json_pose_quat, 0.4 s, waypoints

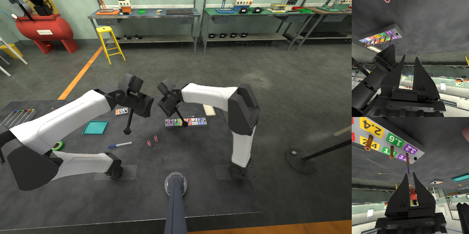R 355 40 86, 33 38 -86, -76 65 -1, 15. L 304 154 160, 52 -31 -80, 52 85 1, 26. Head 0 52. Camera -85 0 638, 62 0 -79, 0 -100 0
{"right": {"position": [0.355, 0.040, 0.086], "rotation": [0.239, -0.408, 0.875, 0.104], "gripper": 0.015}, "left": {"position": [0.304, 0.154, 0.160], "rotation": [0.305, 0.259, 0.913, -0.082], "gripper": 0.026}, "head": [-0.001, 0.908]}

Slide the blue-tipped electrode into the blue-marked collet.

{"right": {"position": [0.365, 0.035, 0.117], "rotation": [0.233, -0.407, 0.878, 0.101], "gripper": 0.026}, "left": {"rotation": [0.304, 0.257, 0.914, -0.084]}, "head": [-0.001, 0.906]}
